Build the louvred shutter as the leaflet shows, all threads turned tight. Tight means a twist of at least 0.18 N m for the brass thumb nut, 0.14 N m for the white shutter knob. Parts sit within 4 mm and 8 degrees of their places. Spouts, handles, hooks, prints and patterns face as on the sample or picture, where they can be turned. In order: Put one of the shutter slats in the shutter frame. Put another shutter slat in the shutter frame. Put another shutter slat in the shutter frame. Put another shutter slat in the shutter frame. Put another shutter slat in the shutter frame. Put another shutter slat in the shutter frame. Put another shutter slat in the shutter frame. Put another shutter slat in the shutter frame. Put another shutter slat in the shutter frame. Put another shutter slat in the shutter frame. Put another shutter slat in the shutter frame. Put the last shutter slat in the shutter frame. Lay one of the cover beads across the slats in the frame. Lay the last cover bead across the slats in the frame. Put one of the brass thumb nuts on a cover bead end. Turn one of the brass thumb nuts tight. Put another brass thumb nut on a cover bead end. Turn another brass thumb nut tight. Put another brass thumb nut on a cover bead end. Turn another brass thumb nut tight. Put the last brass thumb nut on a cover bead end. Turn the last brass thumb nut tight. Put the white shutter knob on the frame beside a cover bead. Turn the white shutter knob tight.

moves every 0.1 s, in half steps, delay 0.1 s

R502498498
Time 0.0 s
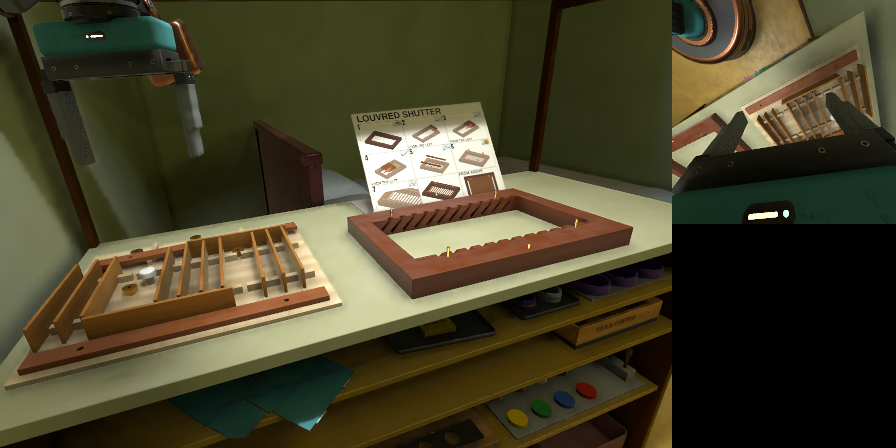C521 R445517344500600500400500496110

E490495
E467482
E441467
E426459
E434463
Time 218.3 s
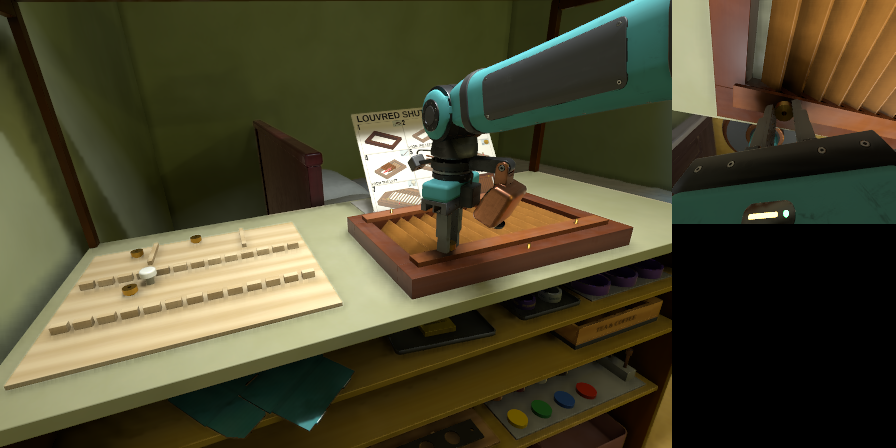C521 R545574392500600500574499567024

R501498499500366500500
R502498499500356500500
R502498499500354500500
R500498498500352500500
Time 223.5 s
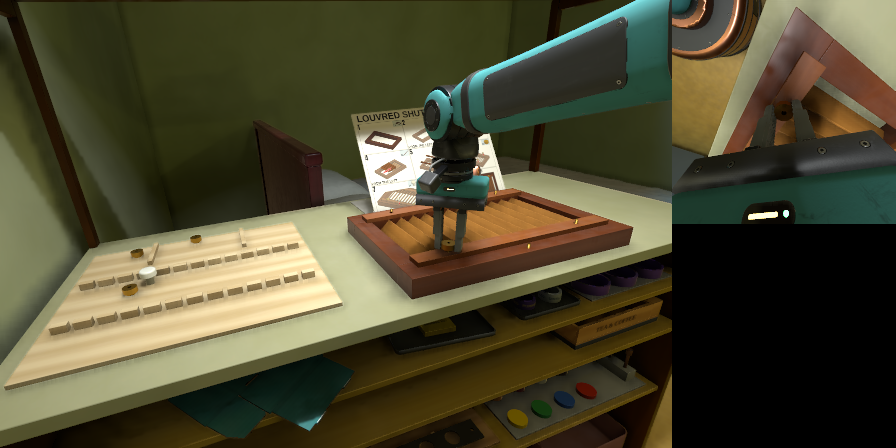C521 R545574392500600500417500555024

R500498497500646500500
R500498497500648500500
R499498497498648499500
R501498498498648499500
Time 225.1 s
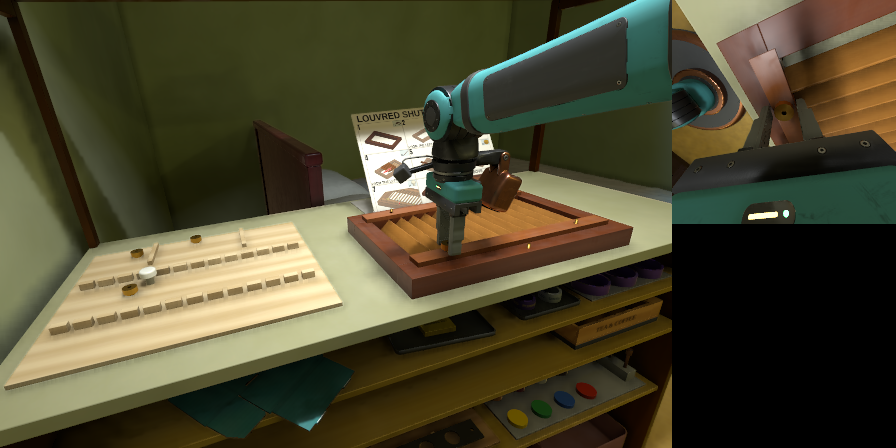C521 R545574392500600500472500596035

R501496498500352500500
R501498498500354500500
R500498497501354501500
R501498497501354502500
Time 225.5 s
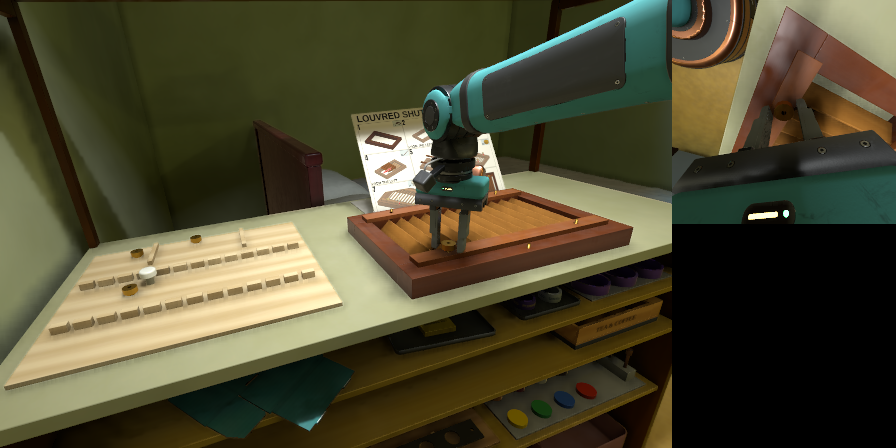C521 R545574392500600499411500546035

R501498497501352502500
R502498498502352500500
R500498498502354500500
R500498498500354500500
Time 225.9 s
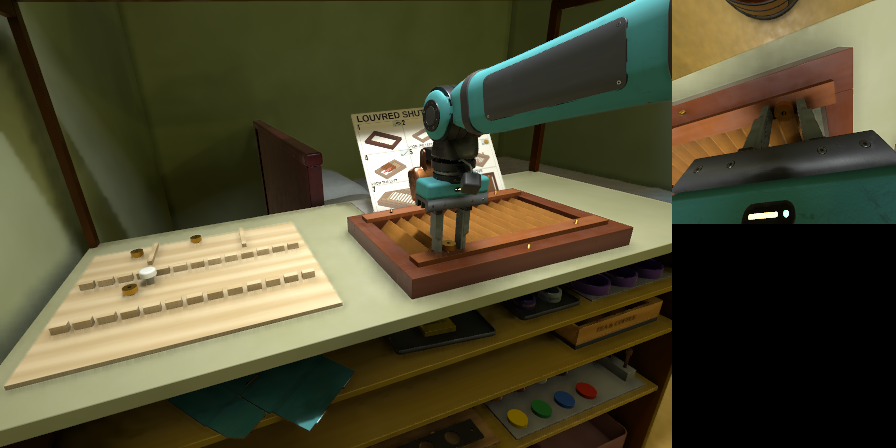C521 R545574392500600500406500467035

R501498498500354500500
R500498500500352500500
R501498499500352500500
R501498497500354500500
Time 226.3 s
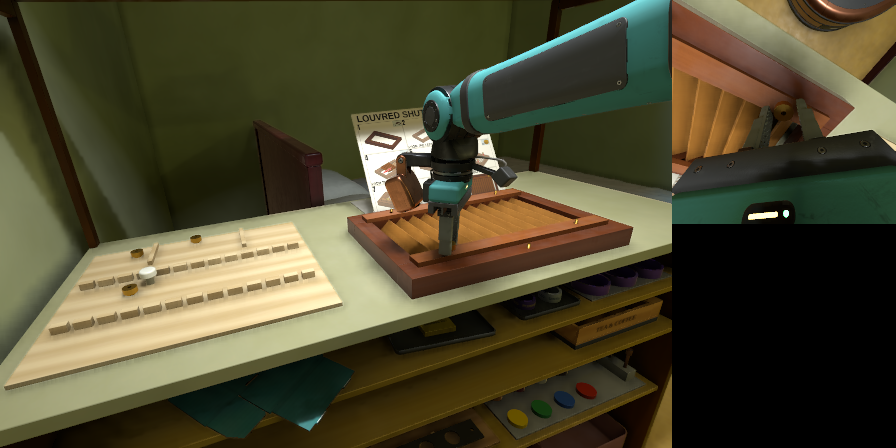C521 R545574392500600500458500409035

R501498497500354500500
R500498498500354500500
R500498500500352500500
R500498500500354500500
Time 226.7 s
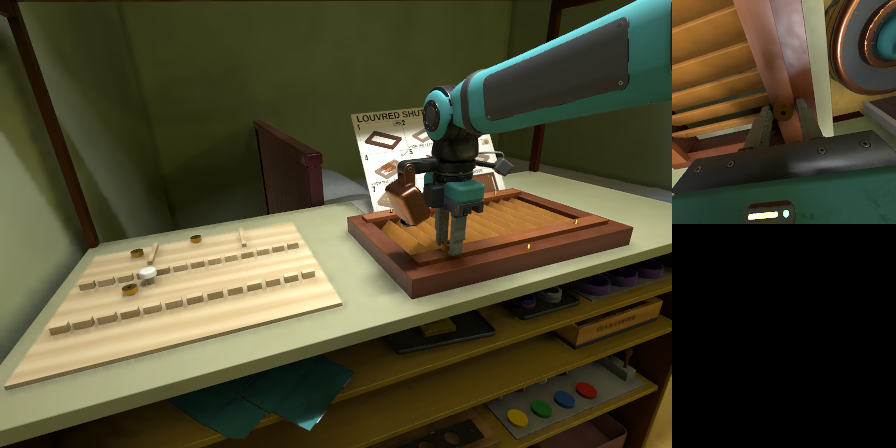C521 R545574392500600500537500407035

R501498498500354500500
R501498498500354500500
R500498497500360500500
R502498499500398500500
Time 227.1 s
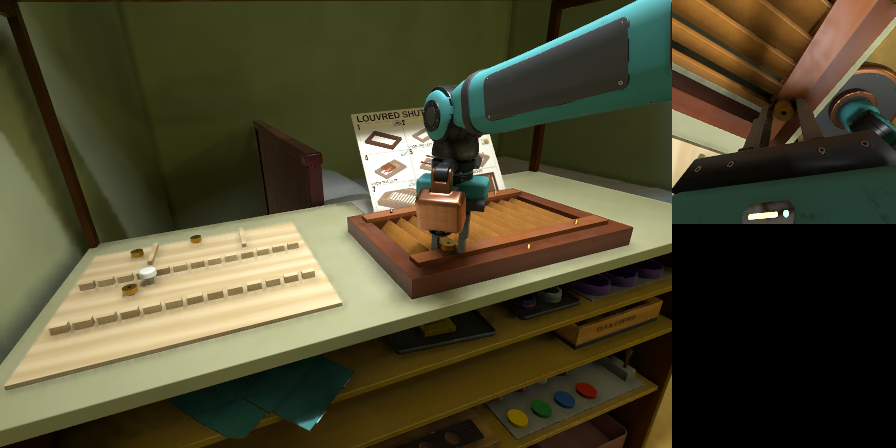C521 R545574392500600500593500462035

R499498498499442498500
hold
hold
hold
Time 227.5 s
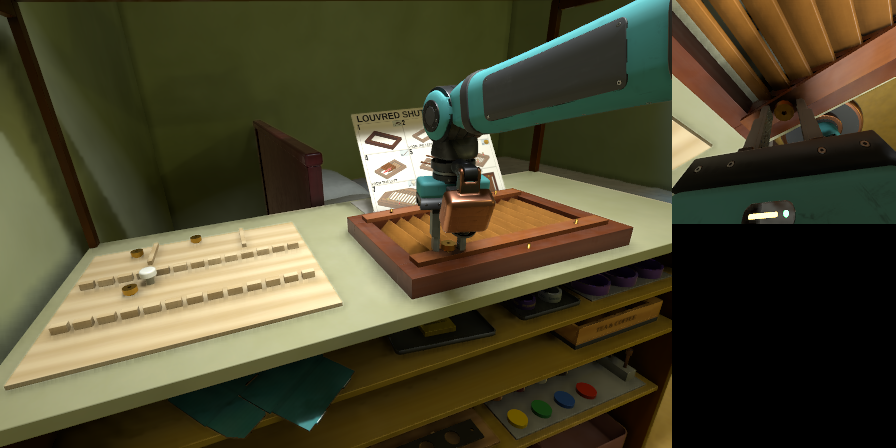C521 R545574392500600500600500497035

hold
R502498498500544500486
R502498498500590500500
R502498498500628500500
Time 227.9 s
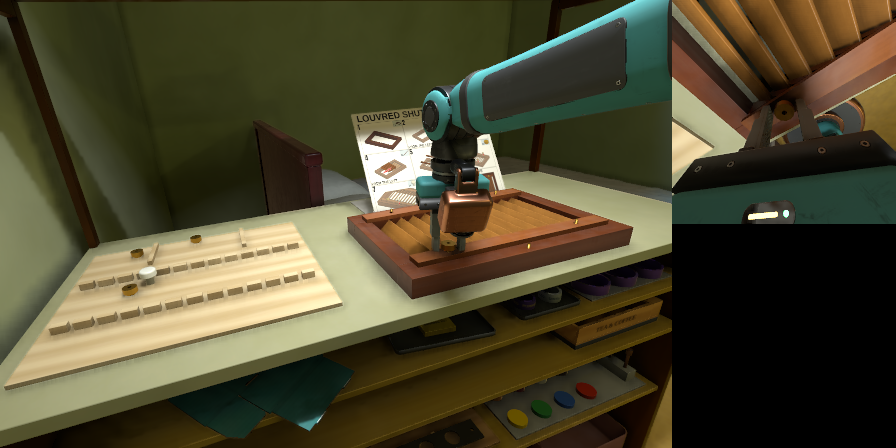C521 R545574392500600500599500487025

R502498498500642502500
R502498499501646502500
R502498499501648502496
R501498499500648500500
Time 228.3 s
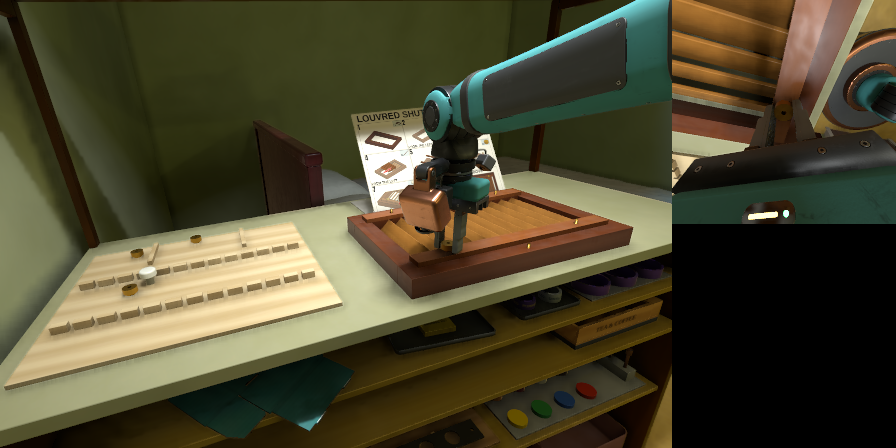C521 R545574392500600500563500422024

R501498498500646500500
R501498498500646500500
R500498498500646500500
R502498498500648500500
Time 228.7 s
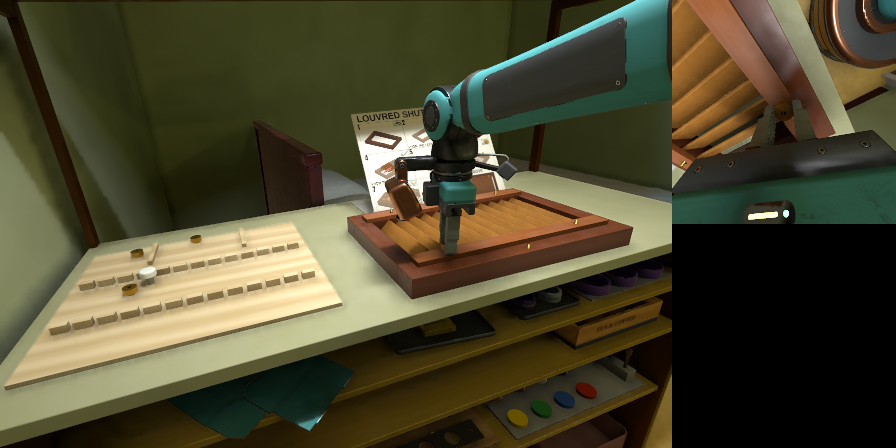C521 R545574392500600500487500401024

R501498498500648500500
R501498497500648500500
R500498497500646500500
R500498497500646500500
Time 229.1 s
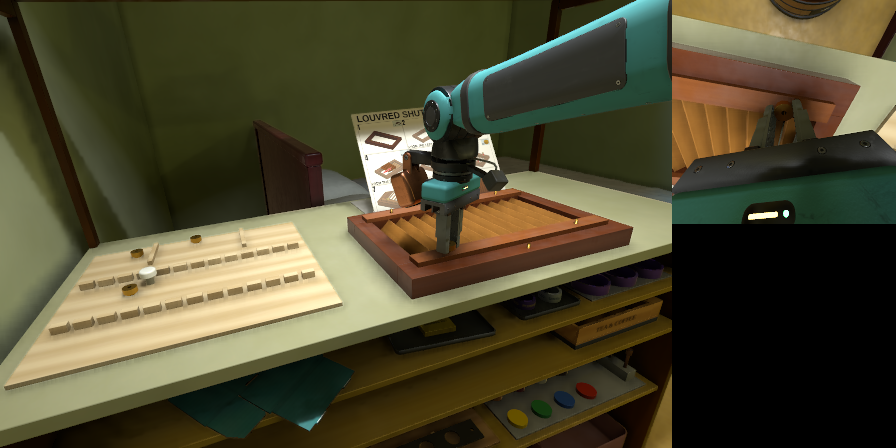C521 R545574392500600500419500441024

R502498497500646500500
R501498498501646498500
R500498498500646498500
R502498498500648498500
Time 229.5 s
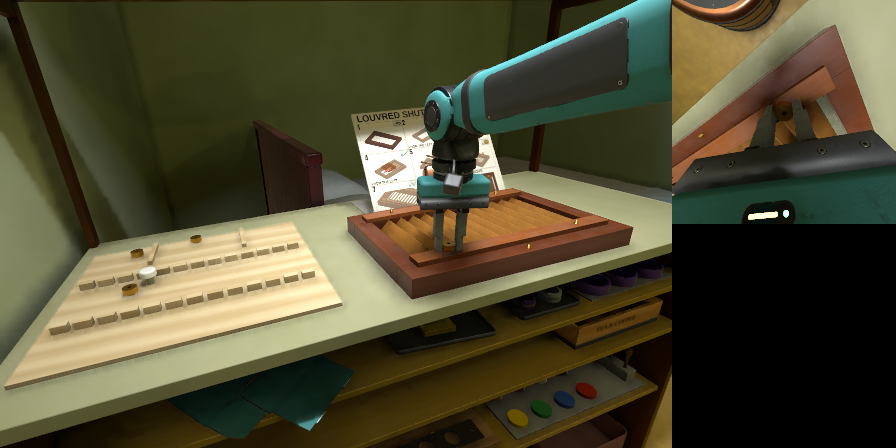C521 R545574392500600500402500517024

R501498498500648500500
R501498497500648500500
R502498499500646500500
R501498498500646500500
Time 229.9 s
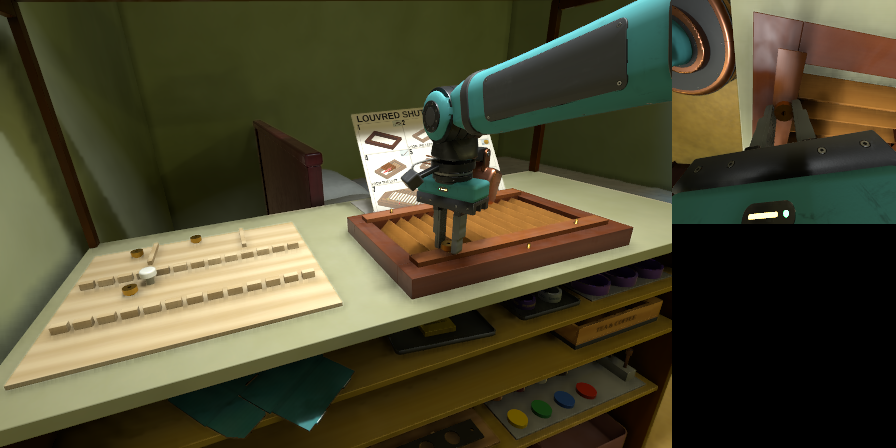C521 R545574392500600500445500583024

R501498498500646500500
R501498498500646500500
R500498498500648500500
R502498498500648500500
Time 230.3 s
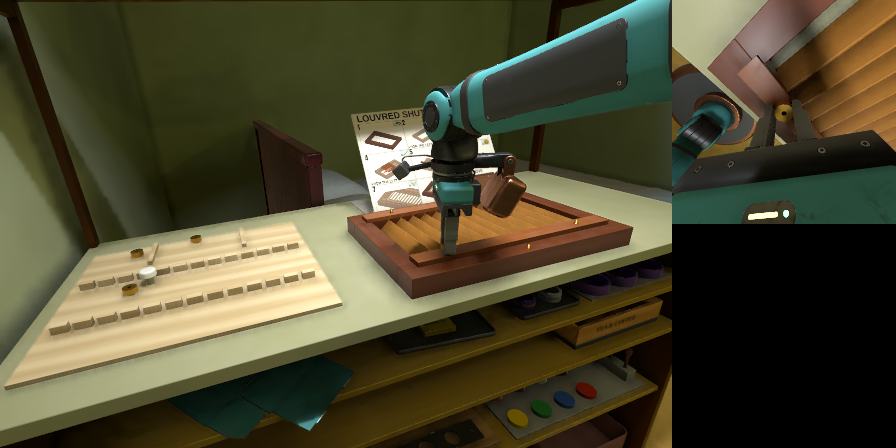C521 R545574392500600500522500598024

R501498497500632500500
R501498497500556500500
R500498497498470501511
R500498497499398501500
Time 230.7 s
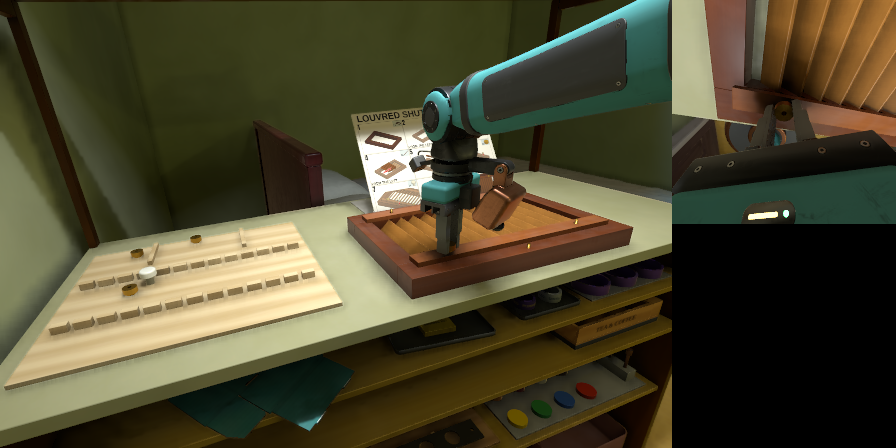C521 R545574392500600500573499569024

R501496499500366500500
R502498499500356500500
R501498497502354499500
R502498498500352500500
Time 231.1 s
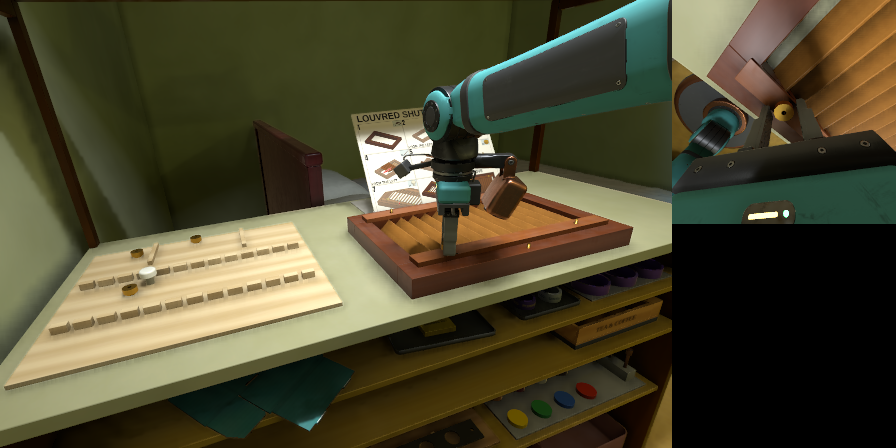C521 R545574392500600500512500599035

R500498498500352500500
R500496498500352500500
R501498498500354500500
R501498498502354501500
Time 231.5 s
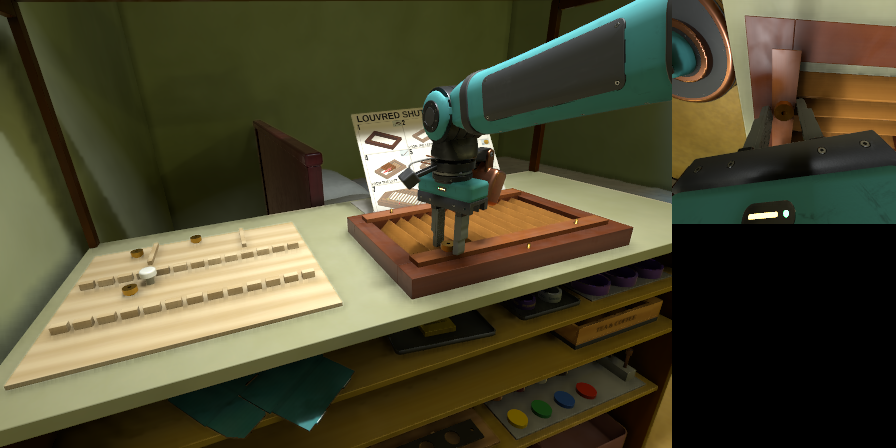C521 R545574392500600500436500577035

R500498497501354501500
R501498497500352500500
R501498497500352500500
R502498498500352500500
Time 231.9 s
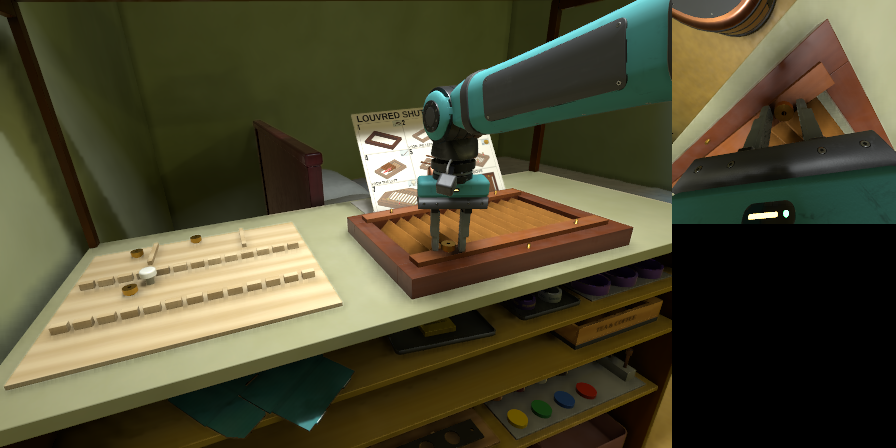C521 R545574392500600500400500507035

R500498498500354500500
R500498498500354500500
R501498498500354500500
R501498498500354500500
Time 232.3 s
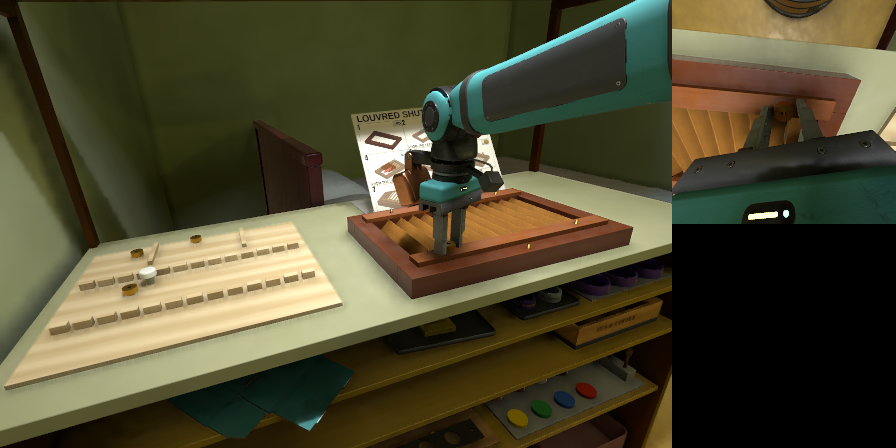C521 R545574392501600500426500433035

R501498499500354500500
R500498500500352500500
R499498498500352500500
R500498498498352500500
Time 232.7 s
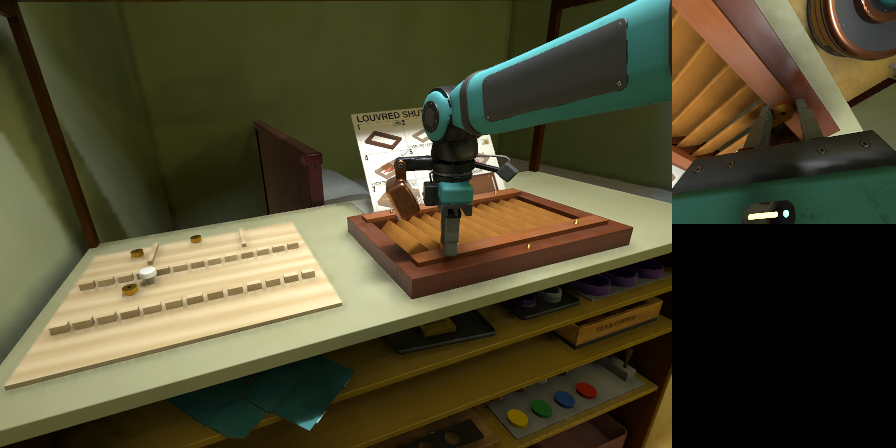C521 R545574392501600500498500400035

R500498498498354500500
R501496498500354500500
R501498498500354500500
R501498498500354500500
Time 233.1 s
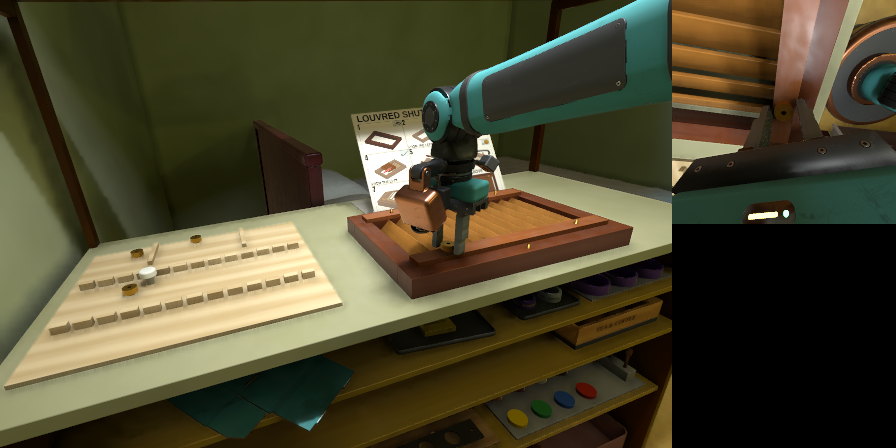C521 R545574392500600500571500429035

R502498499500360500500
R500498500500398500500
R499498498500442500500
R500498498
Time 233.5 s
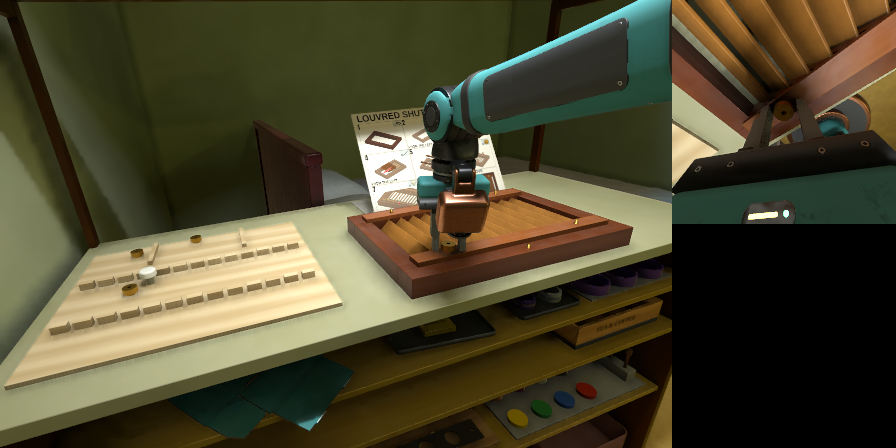C521 R545574392500600500600500492035

hold
hold
hold
R502498498500544500486
R502498498500590500500
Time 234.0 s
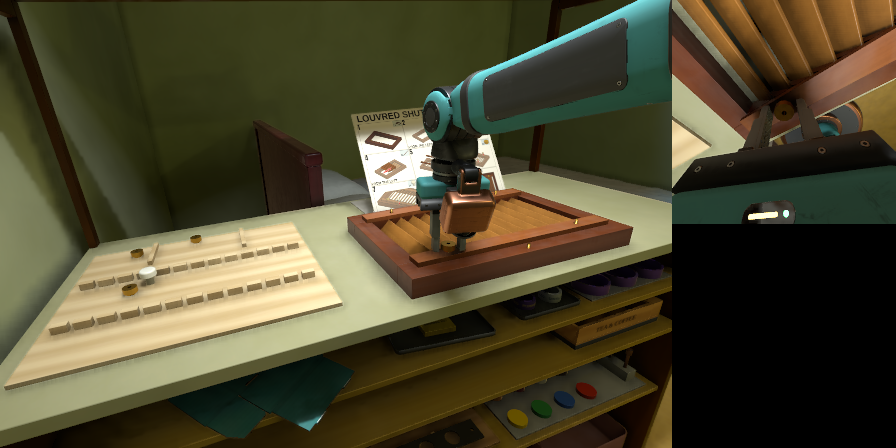C521 R545574392500600500600500497035

R502498498500628500500
R502498498500642500500
R501498497500646500500
R501498497500648500495
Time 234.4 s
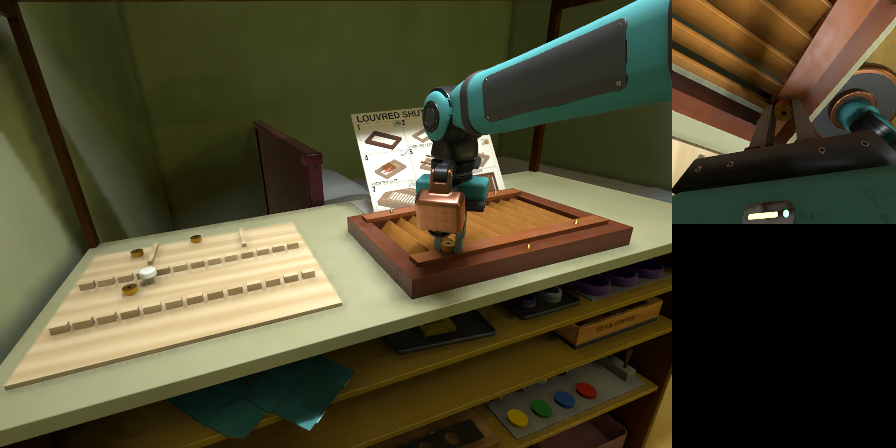C521 R545574392500600500583500445024

R501498499500648500500
R501498498500648500500
R501498498500646500500
R500498498500646500500
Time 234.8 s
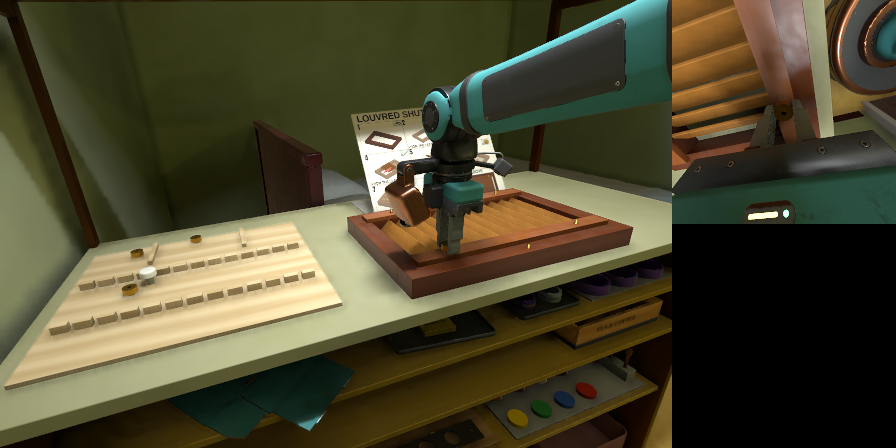C521 R545574392500600500517500401024

R502498498502646500500
R501498498502648500500
R501498497502648499500
R500498497500648500500
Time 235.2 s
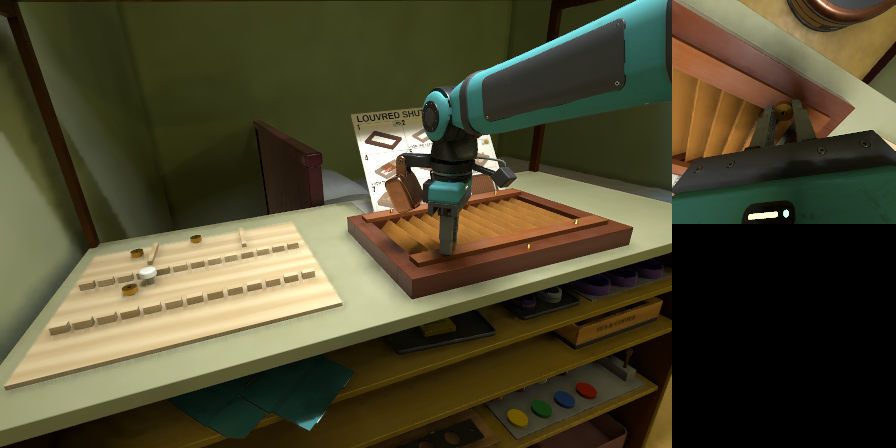C521 R545575392500600500441500419024

R500498497500646500500
R501498498500646500500
R501498498500646500500
R500498498500648500500
